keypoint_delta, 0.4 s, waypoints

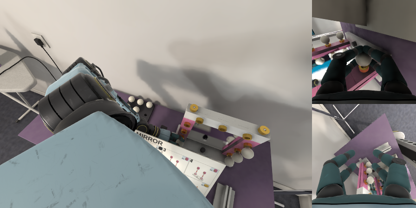R 484 422 -24, 0 100 0, -84 0 -54, 39, tips 18 -27 131, 19 28 131, -19 27 131, -19 -27 131. L 113 673 210, 82 54 -19, -48 83 29, 0, tips 19 4 130, 19 -8 131, -19 -21 131, -19 20 130. Base. Head 52 56. Camera 1479, 0 83 56, 100 0 0

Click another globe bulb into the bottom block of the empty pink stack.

R500500500496500497504500502t500500500i500500500m500500500r500500500 L496495497494503481494502482t499493497i500510495m500511497r500490497 B500500500 E499500
